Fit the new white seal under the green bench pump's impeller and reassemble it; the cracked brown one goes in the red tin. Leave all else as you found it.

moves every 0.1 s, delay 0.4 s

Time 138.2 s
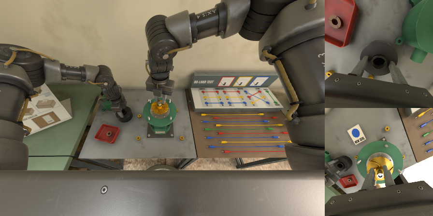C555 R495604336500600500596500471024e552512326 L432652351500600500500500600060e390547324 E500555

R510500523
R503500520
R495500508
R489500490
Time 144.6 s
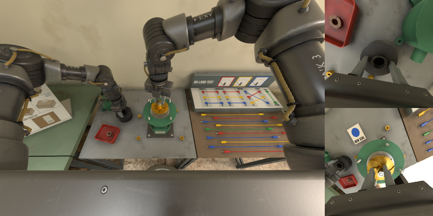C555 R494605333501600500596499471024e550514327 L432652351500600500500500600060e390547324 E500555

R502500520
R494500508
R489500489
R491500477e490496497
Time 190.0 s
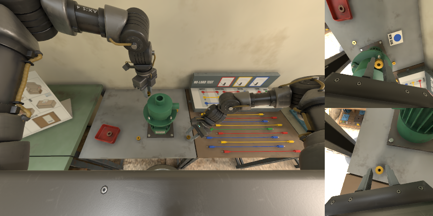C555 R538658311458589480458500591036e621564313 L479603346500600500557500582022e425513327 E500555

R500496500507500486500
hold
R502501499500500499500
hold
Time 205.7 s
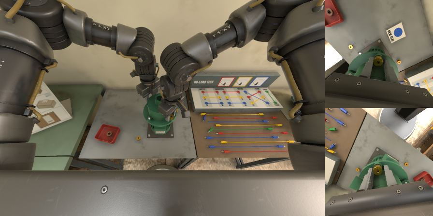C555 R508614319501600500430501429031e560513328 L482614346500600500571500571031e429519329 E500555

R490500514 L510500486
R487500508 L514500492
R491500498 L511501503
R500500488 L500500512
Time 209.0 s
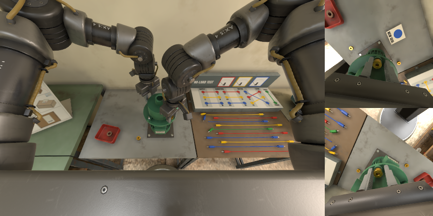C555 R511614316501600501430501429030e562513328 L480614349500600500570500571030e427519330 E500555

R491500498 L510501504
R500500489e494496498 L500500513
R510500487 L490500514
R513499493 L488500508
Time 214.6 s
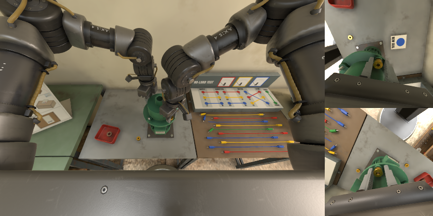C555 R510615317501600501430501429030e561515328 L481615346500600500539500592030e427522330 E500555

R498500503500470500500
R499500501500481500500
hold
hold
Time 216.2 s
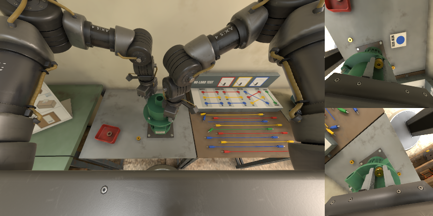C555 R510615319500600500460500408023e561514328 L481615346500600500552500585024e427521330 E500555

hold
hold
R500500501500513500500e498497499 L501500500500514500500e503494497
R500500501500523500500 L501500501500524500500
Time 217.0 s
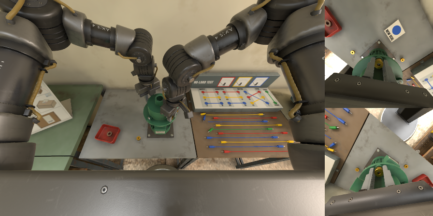C555 R509615319500600500426500433023e562515328 L481615346500600500587500550022e429518329 E500555

R501500501500501500514 L501500500500502500513
hold
hold
hold
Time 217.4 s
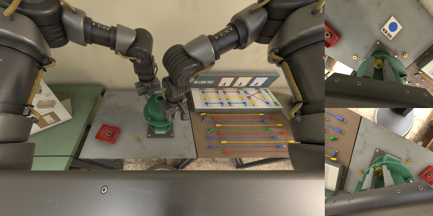C555 R509615319500600500420500440022e562515328 L481615347500600500591500541023e429517329 E500555

R500498500 L499498500
R499491499 L499491500
R500482499500499500500 L499483499
R506469499500497500500 L496470499500497500500
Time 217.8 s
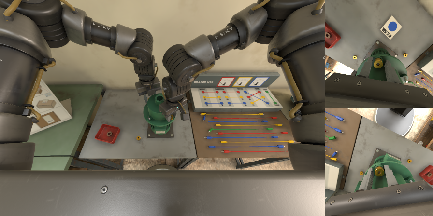C555 R510615319500600500420500440036e562515328 L481615347500600500592500540036e429517329 E500555

R514461499500492500500 L489462499500493500500
R525471506500481500500 L475471495500483500500
R533487516500472499500e534489491 L464486487500472500500e462491490
R525497534500468499500e524497495 L468496472499467500500e464496491
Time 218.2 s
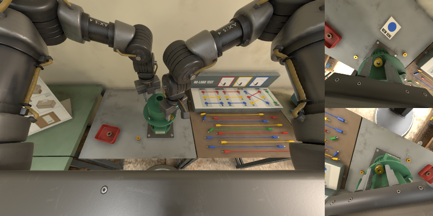C555 R509611319500600500420500440036e563512327 L481611346500600500592500539036e428515328 E500555

R512500550500467500500e509502500 L480500457499467500500e472498493
R505501556500467500500e497504503 L487502448499467500500e480499495
R503503556500467500500e489505504 L490505447499466500500e487500496
R502511551501465500500 L492514453499465500500e495506501
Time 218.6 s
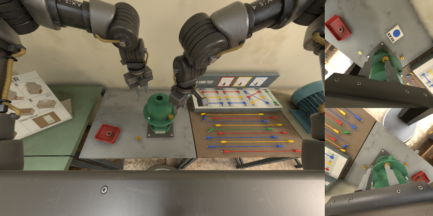C555 R519599322500600500438500422036e575503323 L471599344500600501579499561036e417508324 E500555

R502520546501463500500 L493524460499464500500e502513507
R501533535501463499500 L495535472499465500500
R501544525501463499500 L497544483499465500500
R500552513501465500500e491539515 L499551490499465500500
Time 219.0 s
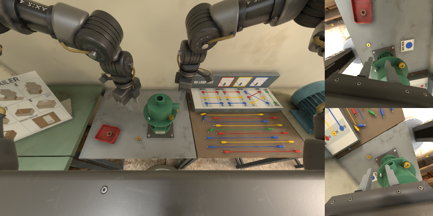C555 R523600344500600499482499402036e576505323 L464600324500600501540499592036e407507321 E500555

R499555505501468500500e499544514 L499552495500469500500
R500555501500475500500e499545512 L500551498500476500500
R500552500500483500500e498546510 L500549500500485500500
R499549499501491500500e500543507 L500547500500493500500
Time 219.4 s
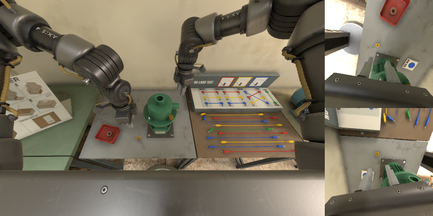C555 R524613360501600500536499407036e568513328 L462615311500600500488500599036e410517326 E500555

R500546499 L500544500
R500541500 L500539499
R500533500 L500531499501500500500
R500519499 L499519499
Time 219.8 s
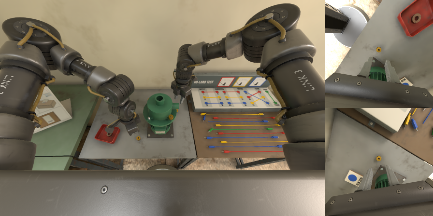C555 R524639361501600500569499428036e567537333 L462639310500600500452500588036e414543332 E500555

R500505500
hold
L500499500
hold
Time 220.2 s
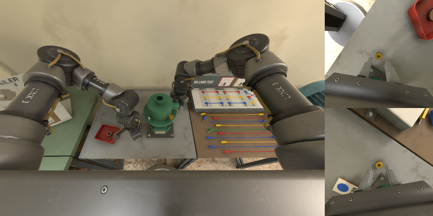C555 R524654361501600500570499429036e565547334 L462654309500600500451500587036e414554332 E500555

hold
R500510500 L499510500
R500520500 L498519499e500515498
R500522500 L498520499e500515498
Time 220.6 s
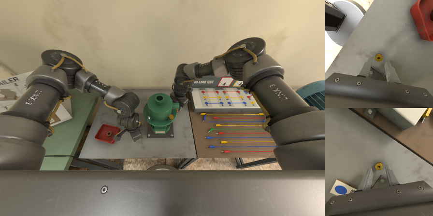C555 R524655361501600501570500429036e565548334 L461655310500600500451500587036e414555332 E500555

R500515501 L500515500e499511499
R500508500e502511499 L500508500
R500502500e502507500 L500502500
Re501502500
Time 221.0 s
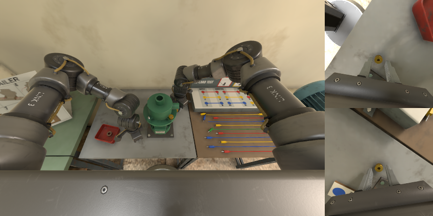C555 R524659361501600500570500429036e564551334 L461659310500600500451499587036e414559332 E500555

hold
R500500500500500500464 L500500500500500500464
hold
hold
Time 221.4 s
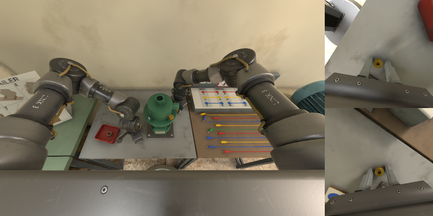C555 R524664361501600501570500429036e564556334 L461664310500600500452500587036e414562331 E500555

hold
hold
hold
R500498500 L500498499
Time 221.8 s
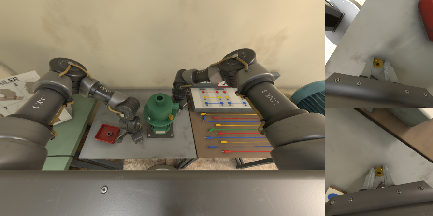C555 R524664361501600501570500429022e564556334 L461663310500600500451500587023e414562331 E500555

R500492500 L500492499
R500483500 L500483500
R500470499 L500470500
R500459499 L500459500
R499451499e507462499 L501452499e500456501
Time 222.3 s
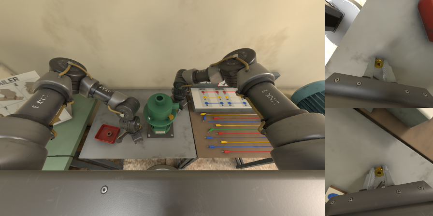C555 R524663361501600501570500429022e564556334 L461663309500600500451500587022e414561331 E500555

R500448500e506460497 L500448499e500449499
R499446500499499500500e506460495 L500446499499498500500e497448495
R500447499499498500500e506462494 L500446500499495500500e494448491
R500447499500496500500e505462492 L501447502500493500500e493449488
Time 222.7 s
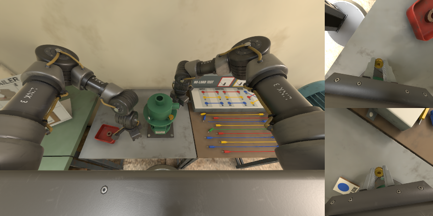C555 R524649361501600501570500429022e567547334 L461649309500600501451499587022e413552332 E500555

R499447499500495500500 L503448503500491500500e493451485
R496447496499495500500 L506447502500490500500e494452482
R491450492499494500500 L510450502499489500500e499455481
R483459483500493500500 L522458508499488500500e511465487
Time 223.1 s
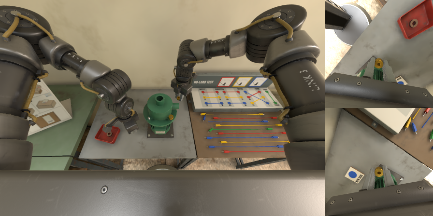C555 R524626361500600501572500430022e570530332 L461626309500600500447500585022e412530330 E500555

R474470476500493500500 L534470514500488500500e524478495
R471494473500495500500 L539494517500490500500e534497505
R472515474499496500500 L537515517500493500500
R482527484 L523527512500496500500
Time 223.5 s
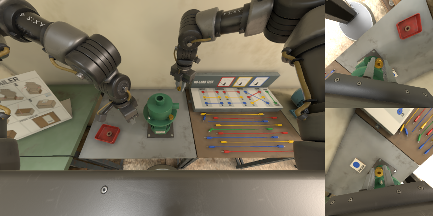C555 R520602357500600501578500438022e570511327 L466602312500600500433500574022e412505321 E500555

R492528494500499500500 L510529506
R498518498 L502519501
hold
hold
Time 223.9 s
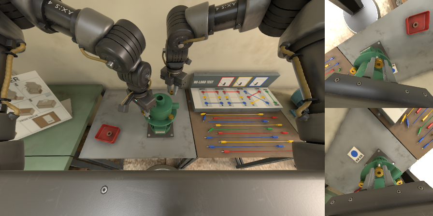C555 R509603348500600500582500443022e564510327 L480603318499600500425500566022e423505324 E500555

hold
R501501501 L500503500
R502504502 L500505500
R501506501 L501506500
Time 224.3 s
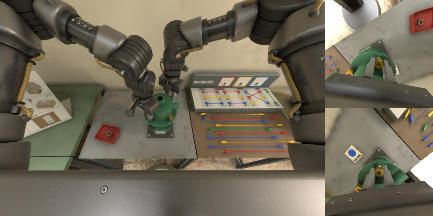C555 R509610347501600500582500443022e562515328 L481609318500600500425500566022e427512327 E500555

R500506500 L501506500
R500506499 L500507500
R500507500500503500500 L500508500500503500500
R500505500500519500500 L499509500500519500500
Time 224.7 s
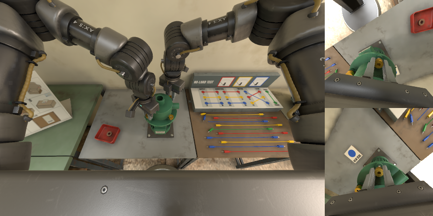C555 R509611347501600500582500443022e562516329 L481611318500600500425500566022e427513327 E500555

R501502500500534500500 L499509500499534500500e501503501
R501500500499525500500 L499509500499526500500
R501500500500510500500
L499500499500502500500
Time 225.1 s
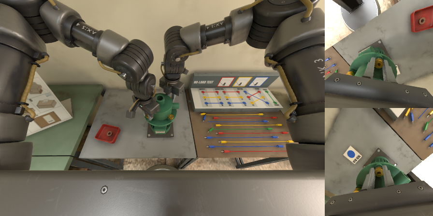C554 R509614347501600501575500433022e562519330 L481612319500600501433499574022e428514328 E500555

hold
R501500500500500500500
R501500500500500500510 L499500499500500500510
R501500500500500500508 L499500499500500500508
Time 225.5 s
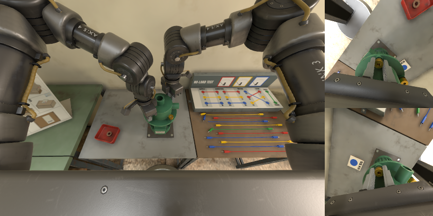C555 R509613347501600500558500418022e563520330 L481614319500600500451500587022e428515328 E500555

hold
hold
R500500500500498500500 L500500499500498500500
R502500503500490500500 L498500497500485500500
R503500505500483500500 L496500495500473500500
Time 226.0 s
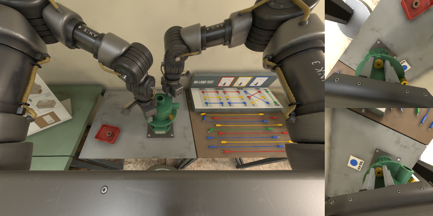C555 R509614347501600500558500418031e563520330 L481614318500600500451500587030e428515328 E500555

R502499508500487500500 L497499492500479500500
R498498508 L500499492
R492499499e492496499 L507500501
R487499490 L513500509
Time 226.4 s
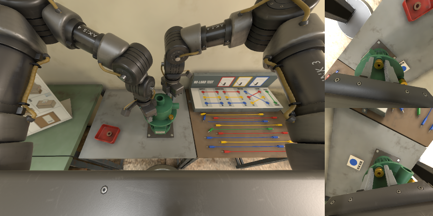C555 R510614347501600500563500422030e563520330 L480614318500600500444500583030e427515328 E500555

R492499487 L507500512
R502500490 L497500510
R512500500 L488500501500500500500
R514500509 L486500491
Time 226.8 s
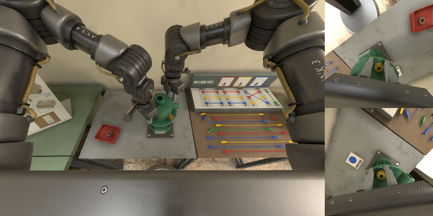C555 R510614349501600500571499430031e562519330 L480614316500600501429499570031e428515328 E500555

R507500513 L492500488
R497500510 L502500490e509495499
R487500500 L512499500
R486500489 L514499510
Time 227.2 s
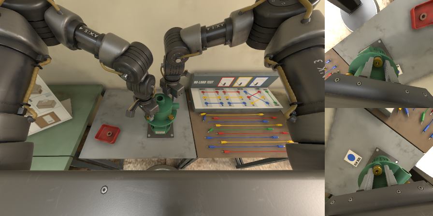C555 R509614346500600501571500430031e563519330 L480614319501600500429500571031e427516328 E500555

R491500486 L508500513
R502500489 L497500510
R512500500 L487500500
R514499510 L485500490
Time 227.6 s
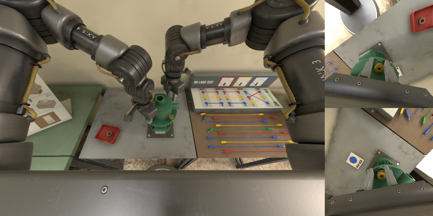C555 R509614348501600500571499430031e561520330 L481614317499600501429499570031e430515328 E500555

R507499513 L493500487
R497500510 L503500490
R487500500 L512500500
R487500490 L513500510
